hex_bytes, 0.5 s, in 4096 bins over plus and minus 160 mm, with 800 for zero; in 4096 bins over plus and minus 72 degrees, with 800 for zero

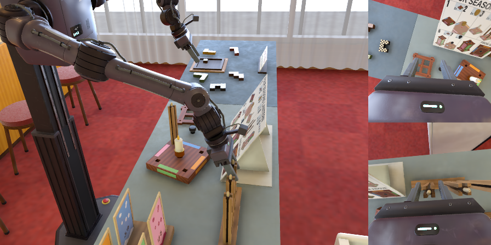R 118 710 812, 40 91 -8, -21 0 -98, 45. L 23 560 1411, 50 87 -2, -3 0 -100, 58. Base. Camera 1694, -3 54 84, 100 6 0

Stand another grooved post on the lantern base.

7FA7FA802800800800F338008008008008008007A0800800800
